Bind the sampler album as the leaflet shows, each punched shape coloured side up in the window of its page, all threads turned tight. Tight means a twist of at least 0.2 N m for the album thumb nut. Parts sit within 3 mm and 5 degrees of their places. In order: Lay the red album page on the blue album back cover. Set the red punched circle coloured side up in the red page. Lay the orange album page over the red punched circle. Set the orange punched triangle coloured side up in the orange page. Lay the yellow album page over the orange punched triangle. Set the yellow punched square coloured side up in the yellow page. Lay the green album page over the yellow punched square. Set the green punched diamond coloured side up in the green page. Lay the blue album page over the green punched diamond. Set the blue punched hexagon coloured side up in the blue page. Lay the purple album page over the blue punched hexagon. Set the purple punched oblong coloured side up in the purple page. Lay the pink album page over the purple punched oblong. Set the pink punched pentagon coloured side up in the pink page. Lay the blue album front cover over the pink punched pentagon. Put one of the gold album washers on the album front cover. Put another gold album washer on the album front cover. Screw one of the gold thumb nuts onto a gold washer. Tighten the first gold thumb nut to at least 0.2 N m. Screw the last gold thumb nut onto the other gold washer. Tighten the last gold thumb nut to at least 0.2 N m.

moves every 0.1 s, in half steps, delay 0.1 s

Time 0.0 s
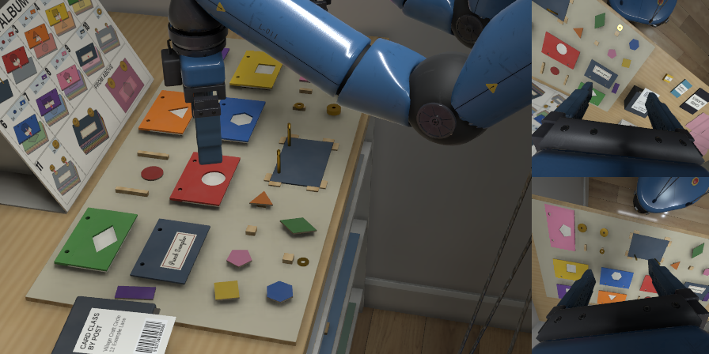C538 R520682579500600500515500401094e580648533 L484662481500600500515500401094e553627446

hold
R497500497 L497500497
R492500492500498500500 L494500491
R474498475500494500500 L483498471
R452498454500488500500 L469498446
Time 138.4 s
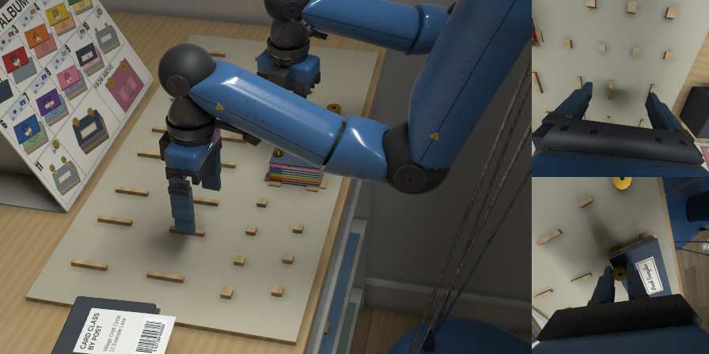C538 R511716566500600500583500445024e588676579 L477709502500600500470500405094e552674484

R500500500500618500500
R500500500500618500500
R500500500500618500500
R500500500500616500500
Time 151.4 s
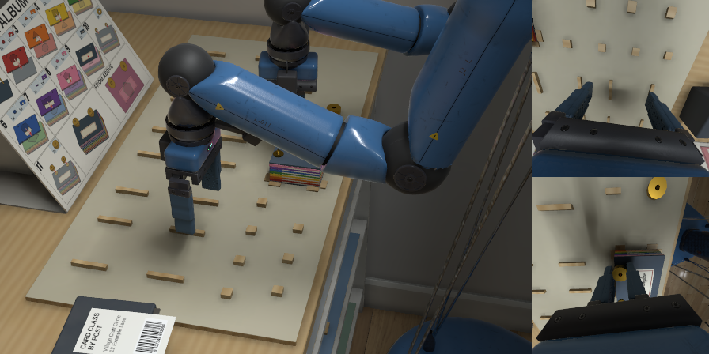C538 R511716566500600500596500472024e588676579 L477709502500600500470500405094e552674484

R500498500500616500500
R500498500500616500500
R500498500500618500500
R500498500498618500500
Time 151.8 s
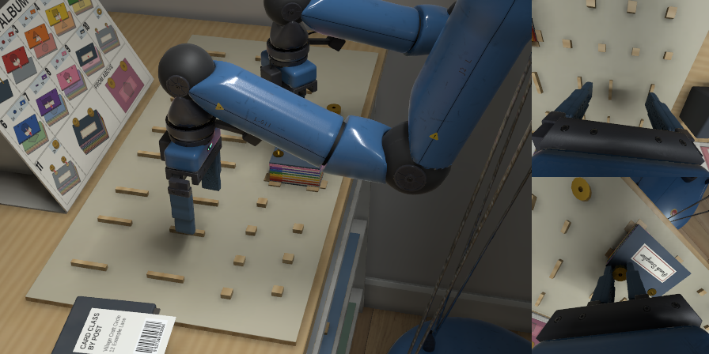C538 R511716566500600501549500413024e588676579 L477709502500600500470500405094e552674484

R500498500499616502500
R500498500500618502500
R500498500500618500500
R500498500500616500500
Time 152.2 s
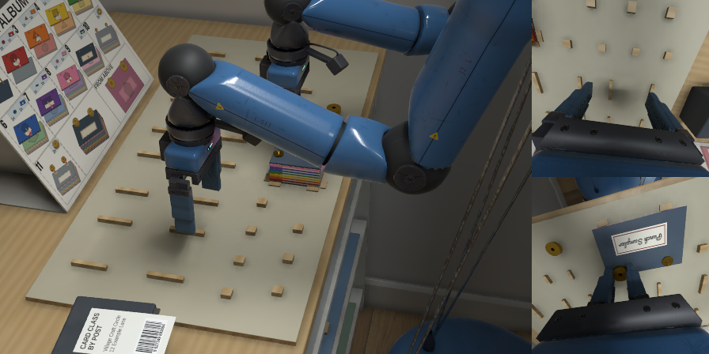C538 R511716566500600500463500407024e588676579 L477709502500600500470500405094e552674484

R500498500500618500500
R500498500500618500500
R500498500500614502500
R498498500500598502500
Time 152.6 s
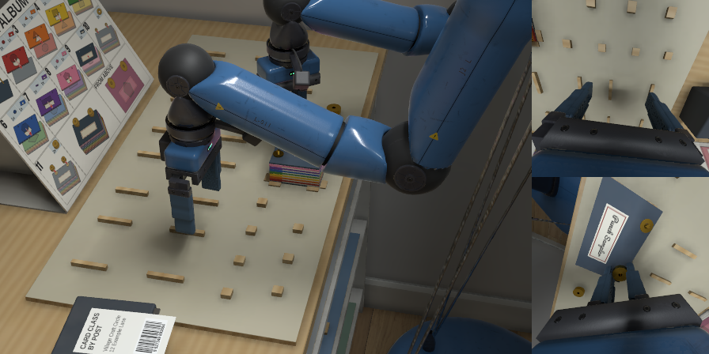C538 R511716566501600500402501479024e588676579 L477709502500600500470500405094e552674484

R498498500500580502500
R498498500500552502500
R498498500500528502500
hold
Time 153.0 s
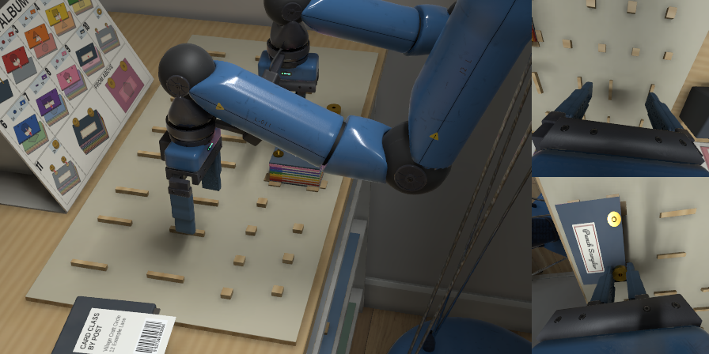C538 R511716566500600500402500517024e588676579 L477709502500600500470500405094e552674484

hold
hold
R498498500500504500510
R498498500500504500509
R498498500500502502500
